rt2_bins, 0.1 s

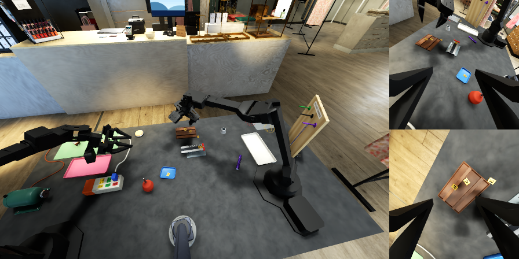R 498 -133 109, 23 6 -97, -81 -54 -23, 66. L 344 148 197, 0 -84 -54, -96 -16 24, 66. Camera -83 -22 668, 65 -19 -73, -27 -96 0

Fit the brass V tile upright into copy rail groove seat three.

0 127 128 128 129 129 122 35 128 128 128 128 128 128 0
